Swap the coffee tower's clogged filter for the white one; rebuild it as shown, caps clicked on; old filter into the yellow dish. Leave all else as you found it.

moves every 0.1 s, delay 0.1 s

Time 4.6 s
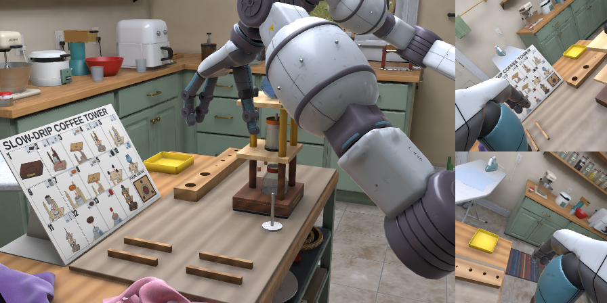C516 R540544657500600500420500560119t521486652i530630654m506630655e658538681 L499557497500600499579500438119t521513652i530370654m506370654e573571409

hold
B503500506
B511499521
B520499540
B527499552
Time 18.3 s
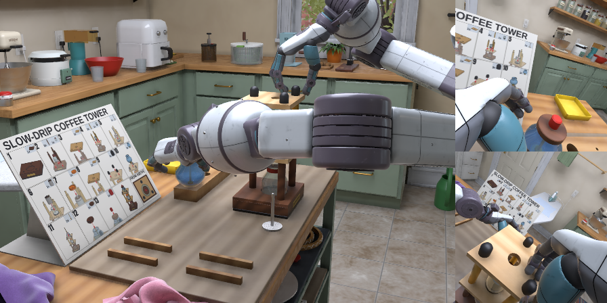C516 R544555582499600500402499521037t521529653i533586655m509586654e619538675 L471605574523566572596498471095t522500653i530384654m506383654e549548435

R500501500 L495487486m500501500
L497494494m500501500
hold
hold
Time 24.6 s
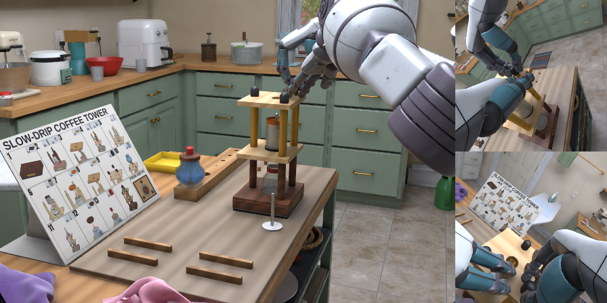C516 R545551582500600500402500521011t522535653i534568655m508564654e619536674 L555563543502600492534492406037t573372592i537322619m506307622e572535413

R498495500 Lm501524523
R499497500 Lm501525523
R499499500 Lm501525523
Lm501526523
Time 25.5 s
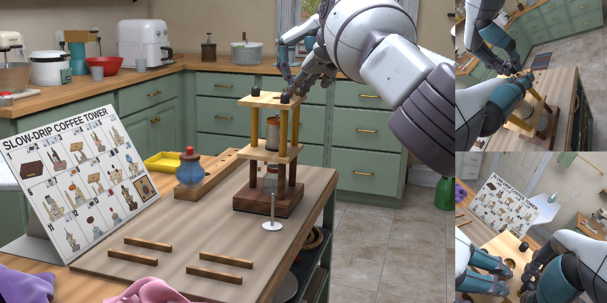C516 R545549582500600500402500521011t522535653i534568655m508564654e619535674 L555562543501600492534492406036t573372592i538323619m507309624e572536412

hold
hold
hold
R498493500e502493499 L499505499m500526523
R499486502e504489499 L499496500
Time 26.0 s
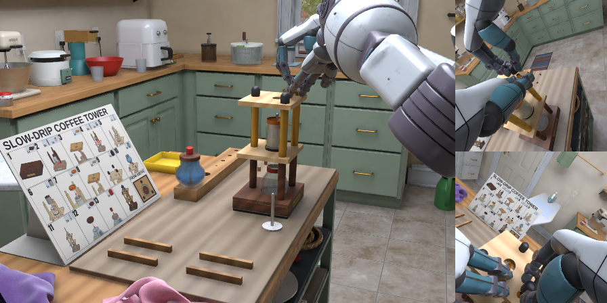C516 R544549582500600500402500521011t522535653i534568655m508564654e619534674 L555562543501600493534493406035t573372592i538323619m507310625e572535412

R501489514500499500500 L499487500m500525521
R503502528500498500500 L498481500m500523518
R504515541500497500500 L490477500m500518513
R504524547500497500500 L479477499m500509506
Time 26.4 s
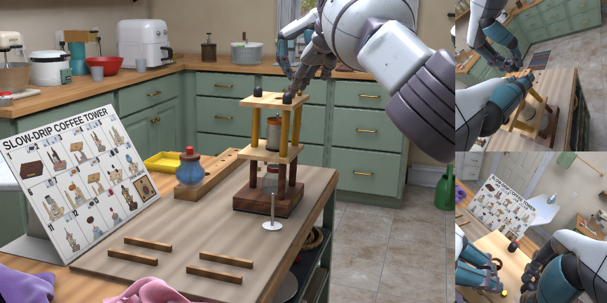C516 R545546587499600500402499519011t522535653i534568655m508564654e623534677 L555556543503599489534488407026t573372592i538323619m507328642e571530415

R502532545499497500500e529530531 L467488496m500488492
R499539539499497499500e528531528 L462503494m499480485e492504506
R495545531500497499500t500527492m499486492e522532522 L472518494m499480484e495506503
R492550524500497500500e517534517 L486526496m500488489e497512497
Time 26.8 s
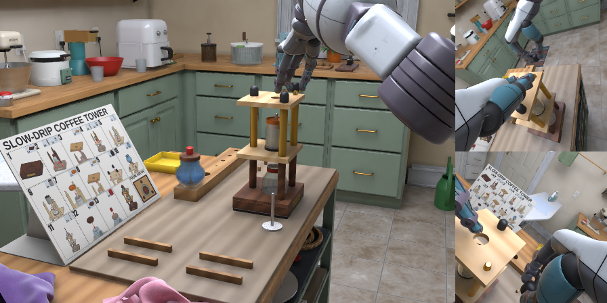C516 R546558606499600500401499515011t522535653i534568655m508564654e634546690 L543551542506599484534483407028t573372592i538323619m507326641e569527419

R490551517500497500500e512532512 L498525498m500492491e499513494
R490553513500497500500e509531509 L502522498m500495494
R488553509500497500500 L501521497m500498498
R487554508500497500500 L500520497m500503504
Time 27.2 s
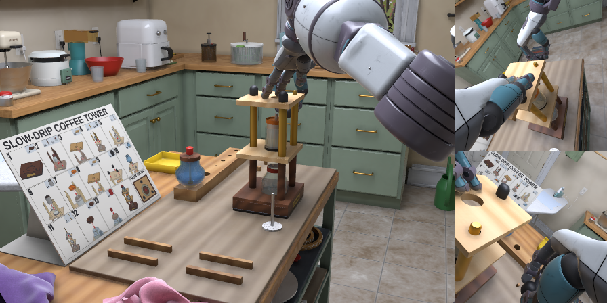C516 R542582614500600500400500510010t521535653i534568655m507564654e640563696 L540560540505599486534485407037t573372592i538323619m506306620e569534416

R485555507500497500500 L499517498m500504506
R485555508500497501500e505529503 Lm500508510
R487554508500497501500e506527503 Li500504505m500509511
R489551507500497500500e505526502 Lm500510513
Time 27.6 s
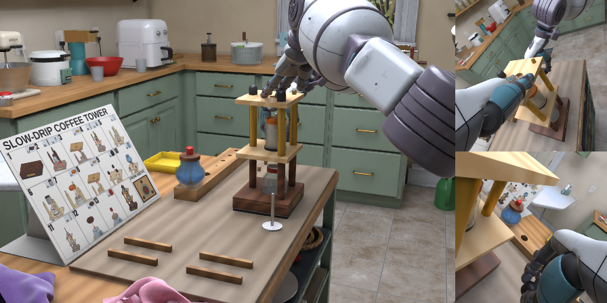C516 R536604617500600500400500506010t521535653i534568655m507564654e642575697 L540563540503599490534490407041t572372592i538320615m506302614e570537413

R491546504e503524500 Li499505506m500513516
R494541503e504520500 Li499505506m501515518
R497532502e505516501 Li499505506m501516518
R499524501e504512501 Lm501516518
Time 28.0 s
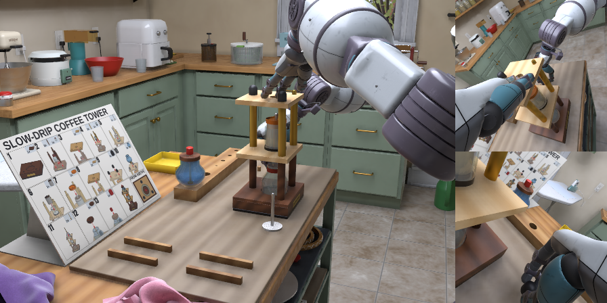C516 R533622618500600500400500503010t521535653i534568655m507564654e643584697 L540563540502600491534491406038t572372592i538322618m506305618e570537413

R499517501 L500510500i499504505m501517518
R499513500 Lm501516518
R498508500 Li500503503m501516518
Li500502502m501514515
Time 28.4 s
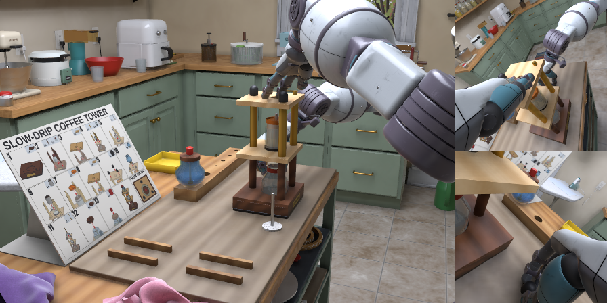C516 R533628618500600500400500503010t521535653i534567655m507564654e644587697 L540563540502600492534492406036t573372592i537324621m506307621e571538413

R498504501500500500500 Lm501516517
Li500501500m501517517
Rt500523493i497488495m500487493 Li500500499
R498502500t500510498i499495498m500495497 Li500499499m502517517
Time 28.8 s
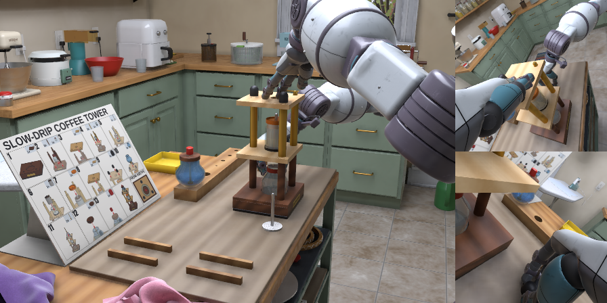C516 R533628618499600500400499503010t521535653i534567655m507564654e644587697 L540562540501600492535492407035t572372592i537325622m506308623e571538413

R497501500t500499500i500501500m499500500 Li500501501m502517517
Rm499500500 Li500498499m502518517
R498500501i500501500m500501500 Li500498498m502518518
R499493501t500500499i500501500
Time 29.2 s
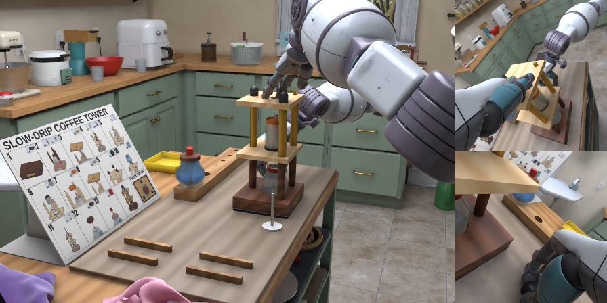C516 R533628618500600500400500503014t521533653i534569655m507565655e643587697 L540562540501600492535492407035t572372592i537325621m506309624e571538413

R499484501t500498500i500502500m500502500
R498473500t500495500i500507500m500508500 Lm502518518
R497464499t500493500i499514499m501517499e494479499 Lm502519518
R493456498t500493500i500515500m501519500e490473497
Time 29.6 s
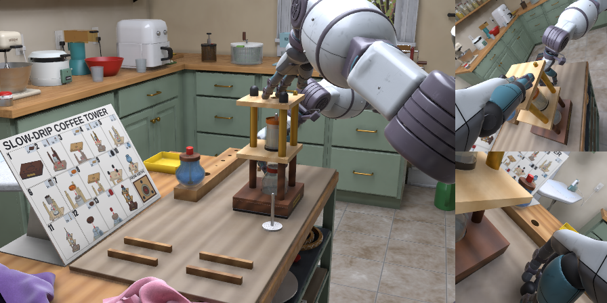C516 R533620618499600500400499503022t521530653i534574655m507570655e642582697 L540562540501600492535493407036t572372592i537323619m506309624e571538412

R489449496m501513500e487471495
R488447494t500499500e482473491 Lm502519518
R487446494t500502500m501502500e482472490
R487445494e483469489
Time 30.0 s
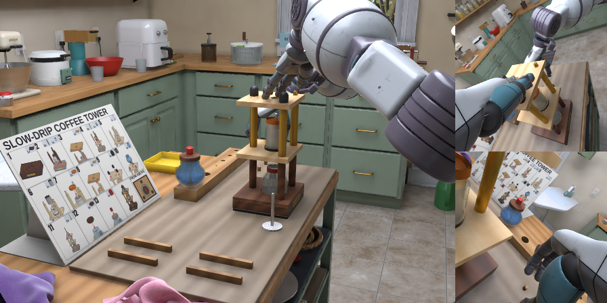C516 R530598616499600500400499503042t521524653i534586655m508586654e636570694 L540562540501600493535493407035t573372592i537323619m506310625e571538413

R487444495t500503500e484467488
R487445494t500503500e484470487
R487446494e483471485
R486446493e483468483
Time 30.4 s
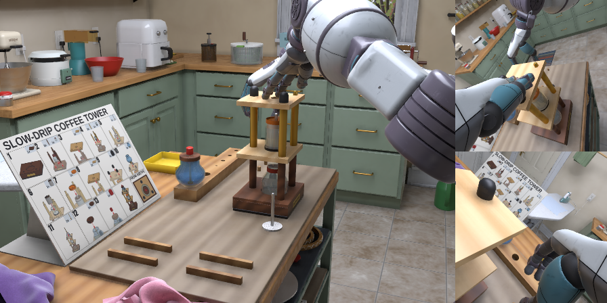C516 R525578614499600500400499503039t521527653i534586655m509587654e631560690 L540562540501600493535493407035t572372592i537323619m506310625e571538412

R486446491e484467482
R487450483e482468478 Le492485514
R488453473e479469474
R490465461e477473471
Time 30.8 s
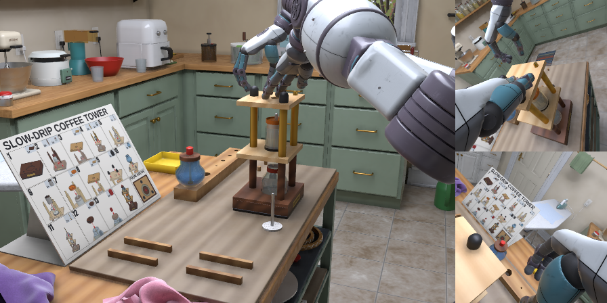C516 R520552608500600500400500503038t521529653i534586655m509587654e621543679 L540562540501600492535493407035t573372592i537323619m506310625e571537412

R491476452e477475469
R493488448
R494495450
R496500460
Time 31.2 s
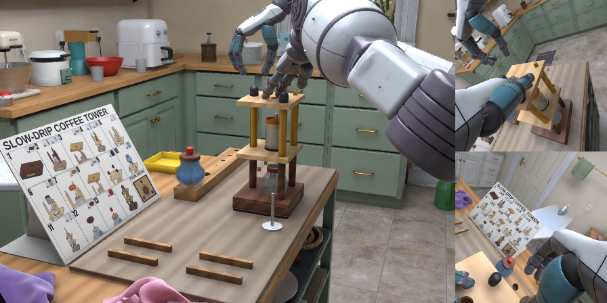C516 R518543588500600500400500503038t521529653i534586655m509587654e611535666 L540562540501600492535493407035t573372592i537323619m506310625e571537413

R497502473
R498502487
R498501496 Lm501520519
hold
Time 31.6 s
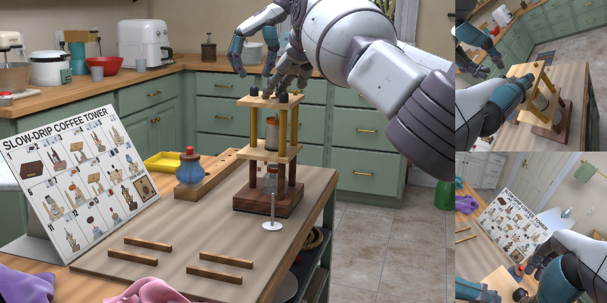C516 R517543578500600501400500503038t521529653i534586655m509587654e608534661 L540562540501600493535493407035t573372592i537323619m506310625e571537413

hold
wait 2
R498502501
R497502502
hold
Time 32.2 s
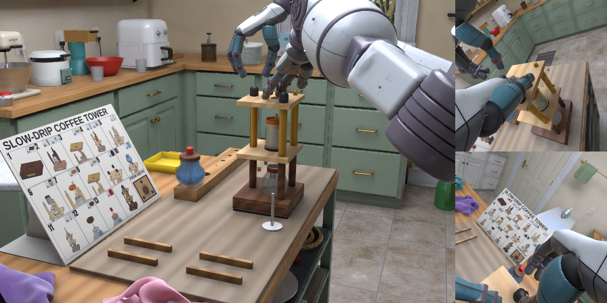C516 R517543578500600500400500503038t521529653i534586655m509587654e608534661 L540562540501600493535493407035t573372592i537323619m506310626e571538412

R498502501
hold
Lm502519518
R497504501
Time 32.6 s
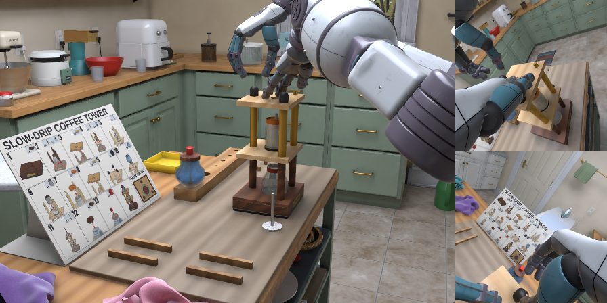C516 R517543578500600500400500503038t521529653i534586655m509587654e608535662 L540562540501600493535493406035t573372592i537323619m506310626e571538412

R497510502
R497517502
R498523502e501510506 Lm502520518
R498525501e502510507
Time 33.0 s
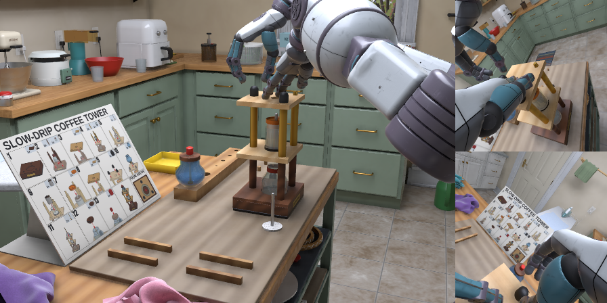C516 R517549578500600500400500503038t521529653i534586655m509587654e608538663 L540562540501600493535493407035t573372592i537323619m506310626e571538412

R498522501
R498516500
hold
Lm502519517
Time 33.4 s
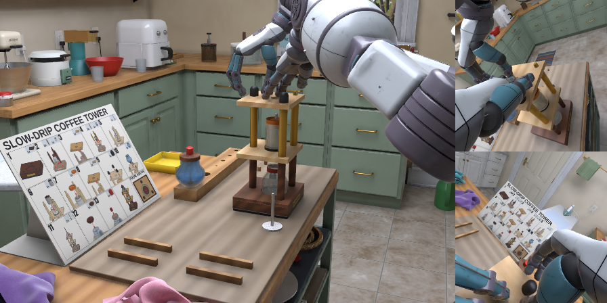C516 R517555578500600500400500503038t521529653i534586655m509587654e608541665 L540562540501600493535493407035t573372592i537323619m506311626e571537412

hold
R498502501
Rt500502500i500496500m500497500
Rt500504500i500494500m500495500
Rt500504500i500494500
Rt500505500i500499500m500495500
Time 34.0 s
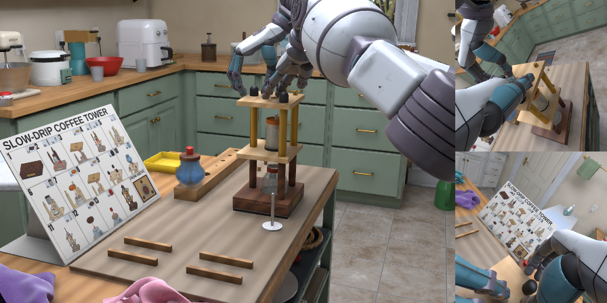C516 R517555578500600500400500503032t521531653i534584655m509584654e608541665 L540562540501600493535493407035t573372592i537323619m506311626e571537412

Rt500504500m500495500 Lm502518517
Rt500504500m500495500
Rt500504500m500495500
Rt500505500m500495500
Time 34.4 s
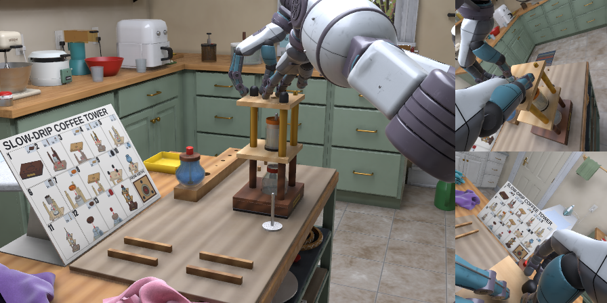C516 R517555578500600500400500503026t521534653i534584655m509579654e608541665 L540562540501600493535493407035t572372592i537323619m506310626e571537412

Rt500505500m500495500
Rt500505500m500495500 Lm502519518
Rt500500499m500495500
Rt501505499i499496499m500498499
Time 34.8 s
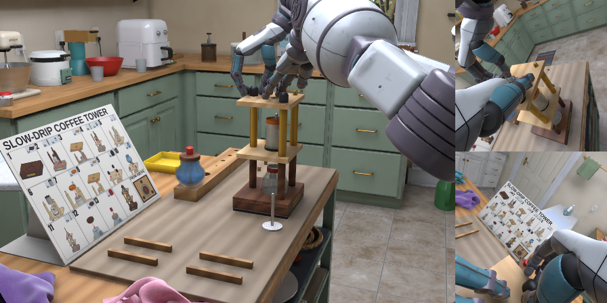C516 R517555578500600500400500503021t521537654i534583655m509573655e608541665 L540562540501600492535493407035t572372592i537323619m506310625e571537413

Rt502516496i499491498m500495497
Rt503527492i498487497m499491495
Rt503529490i499488496m499488494
Ri499490497m499485493 Lm503519519
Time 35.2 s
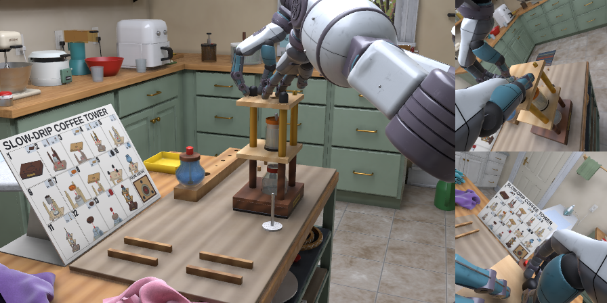C516 R517555578500600500400500503013t522541653i533576654m509573655e608541665 L540562540501600492535493407035t573372592i537323619m505310625e571537413

hold
Lm503520519
Rt501525491 Lm504518518
Lm504517517
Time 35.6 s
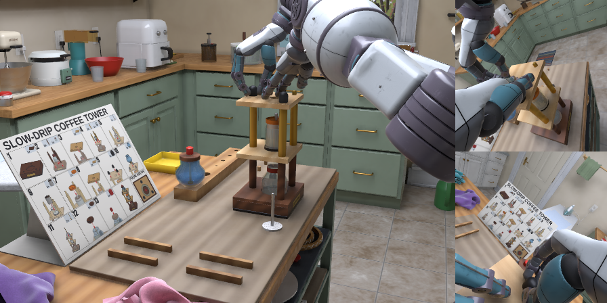C516 R517555578500600500400500503012t522542653i534575653m510572654e608541665 L540562540501600493535493407035t572372592i537323619m505310626e571537412

Lm504517517
Lm504518517
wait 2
R497500500
R497497500 Lm504519517
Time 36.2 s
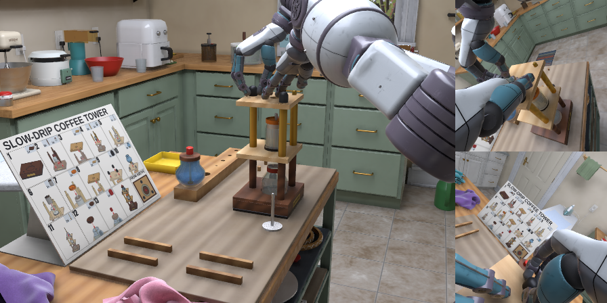C516 R517555578500600500400500503012t522542653i533575653m510572654e608541665 L540562540501600493535493407035t573372592i537323619m506310625e571537412

R497496500
R498496501
R498497501 Lm504520517
R497497501
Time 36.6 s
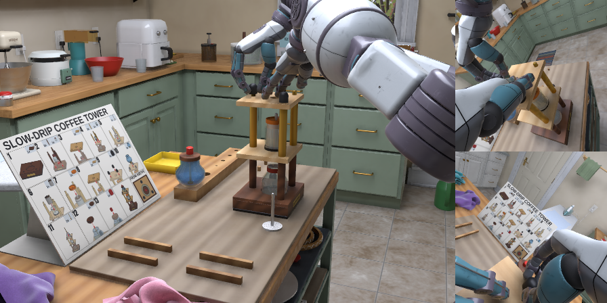C516 R517553578500600500400500503012t522542653i534575653m510572654e608540664 L540562540501600493535493407035t572372592i537323619m507310625e571537412

R497498500 Lm503520518
R497499500 Lm503519518
R498499500
R498498501 Lm502519518
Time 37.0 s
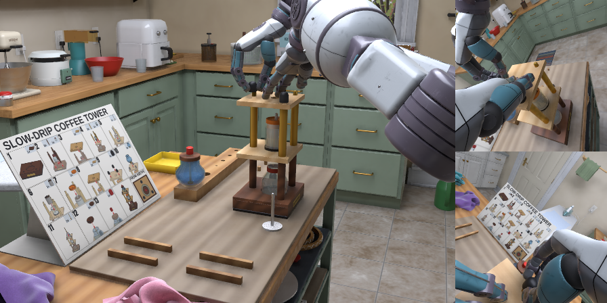C516 R517552578500600500400500503012t522542653i534575654m510572654e608539664 L540562540501600492535493407035t572372592i537323619m507310625e571537413

R499496501 Lm502521520
R499495501
R498497500 Lm501521520
hold
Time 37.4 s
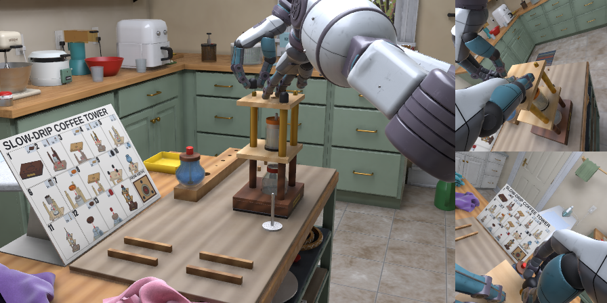C516 R517550579499600500400499503012t522542653i534575654m510572654e608538664 L540562540501600493535493407035t572372592i537323619m507310626e571537412

hold
hold
R499492501 L499505501
R500484503 L499496502
R505482515 L499487502m501519517
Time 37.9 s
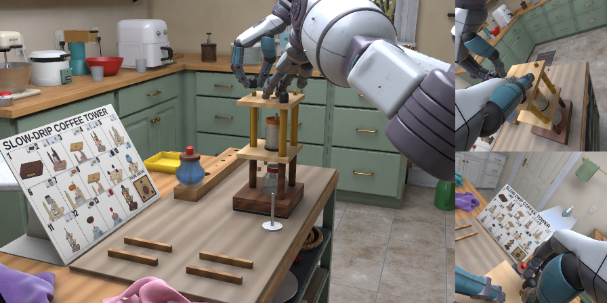C516 R517548578500600500400500503012t522542653i534575654m510572654e608537663 L540561540502600492535492407034t573372592i537323619m507313629e570535414

R512488529e518496519 L500481502m500517515e492477519
R518495542t500525491e526502530 L501475500494498497500m500514511e495481515
R522503549e530509535 L501471497496495498500m500507505
R522516547499500499500e531519537 L501476491499492500500m499489491
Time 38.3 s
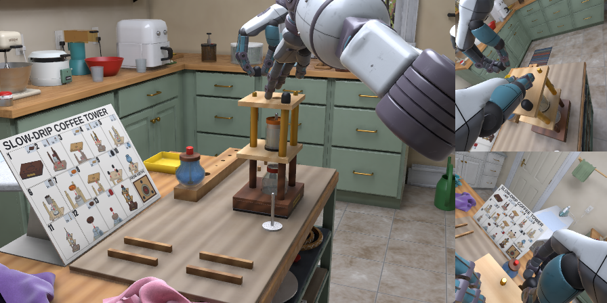C516 R521543589499600500400499503012t522542653i534575654m510572654e615536670 L540554540505599487535486407025t573372592i537323619m508330644e569531417

R520527542 L500485487502489502500m499483486
R515539534 L500492485504485503500m499485486
R512546528 L500493487505483503500m499491491
R510551523e523530523 L500493488505482503500m500493493
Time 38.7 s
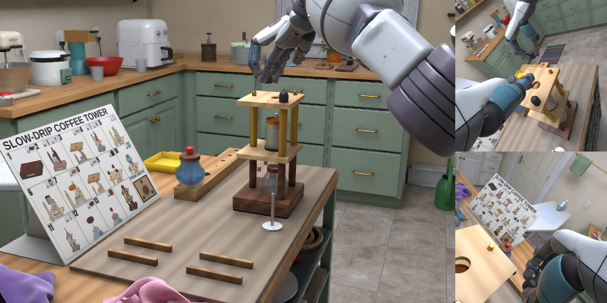C516 R529553607499600500400499503012t522542653i534575654m510572654e627546684 L540546536504599490549489414032t573372592i537323619m507317633e573530414

R509552521 L500494489505483503500
R509552519 L501494489504485504500
R509553518 L501495490503487503500m500499498
R508553518e522530515 L500497494502492502500m500498497
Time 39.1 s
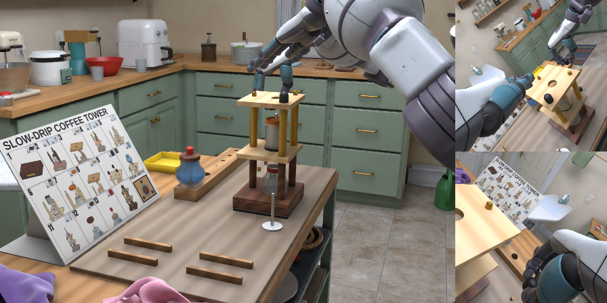C516 R534577617500600500400500503012t522542653i534575654m510572654e638563695 L540543531501600499571499430035t573372592i537323619m507310626e577534408

R508553519e524527514 Lm500499498
R508553519e523526512 Lm500501501
R509552519e524527511
R509553517e522527509
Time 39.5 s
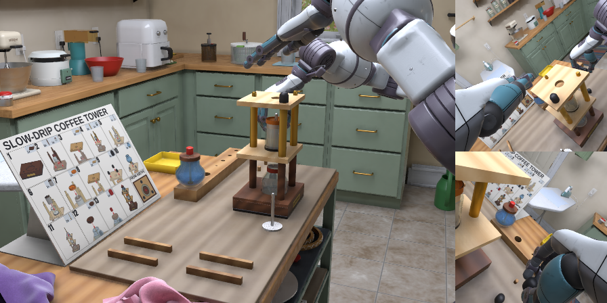C516 R537596623500600500400500503012t522542653i534575654m510572654e645571699 L540542530500600500574501433036t573372592i537323619m507309624e578535408

R507549516e522524508
R505546511e516522505
R503540506e512519503
R501533503
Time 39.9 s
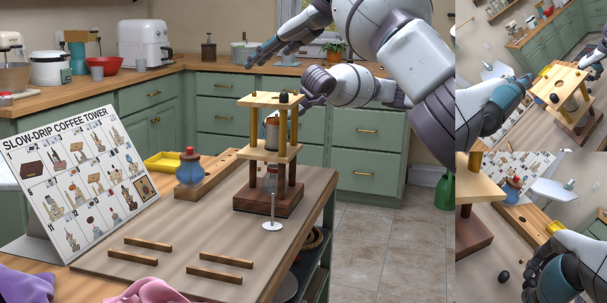C516 R540617630500600500400500503012t522542653i534575654m510572654e654581702 L540542530500600500574500433035t573372592i537323619m507310626e578535408

R500524501
R500517500t499524491m498485493
R500512499
R500506500
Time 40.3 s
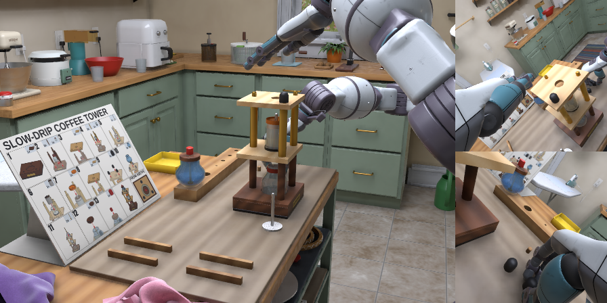C516 R540628630500600500400500503011t522542653i534575654m509572654e656587702 L540542530500600500574500433035t572372592i537323619m507310626e578535408

hold
hold
hold
hold
hold
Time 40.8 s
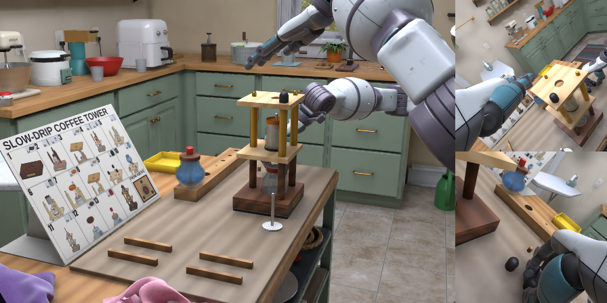C516 R540628630500600500400500503011t521542652i534575654m508572654e656587702 L540542530500600500574500433035t573372592i537323619m507310626e578535408

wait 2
Lt504502501i500502503
Lt520520512i499512513m500508508
Lt526555535i498528525m501524519
Lt503590553i497538528m502543525
Lt452610551i497535522m502543520
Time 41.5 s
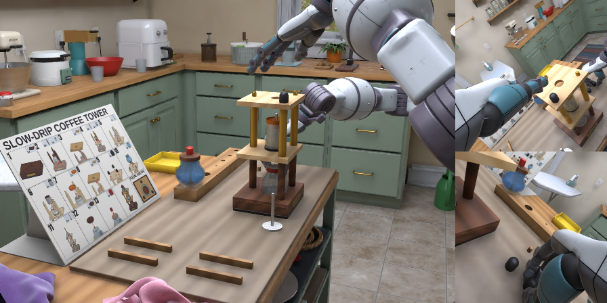C516 R540628630500600500400500503011t521542652i534575654m508572654e656587702 L540542530500600500574500433049t596403613i536340637m507326640e578535408

Lt426593529m502531511
Lt445555507i499510504m501519503
Lt470525496
Lt488509497i500501501
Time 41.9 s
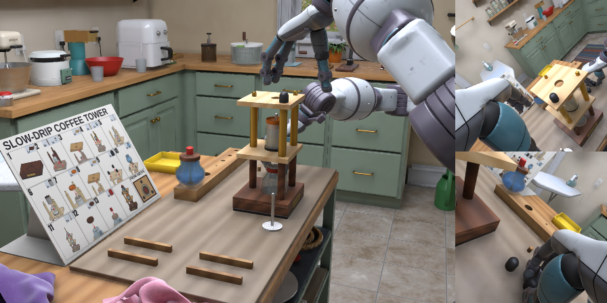C516 R540628630500600500400500503011t521542652i534575654m508572654e656587702 L540542530500600500574500433119t530508654i533369653m509367655e578535408

Rt500521493m499486493 L499501501t493499500i500504501m500502500
R499504500t500510497i499496498m500493497 L498501507500499500500t497492501i500508501m500504500
R499502500t500499500i500501500m501500500 L496502515500498500500t499488501i500511501m500508500
Rm500501500 L494502529500495500500t500488500i500509499m500510500
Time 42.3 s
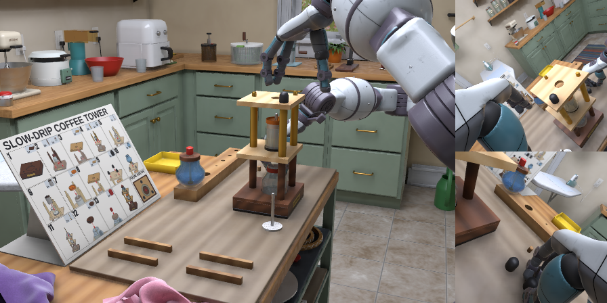C516 R540628630500600500400500503013t521541653i533576653m509573654e656587702 L539543533500600500575500434108t522505653i533379655m509374654e577532410

R499501501t500499500i500501500 L493503541500493500500t500489500i500508499m500511500
R500498501i500501500m500501500 L493504548500492500500t500489500i500509500m500511500e484463536
R500492500t500498500i500502500m500502500 L493505548500492500500t500489500i501510500m500511500e484465539
R499482500t500494500i500507501m500507500 L494504539500493500500t500489500i501511500m500511500e488472533
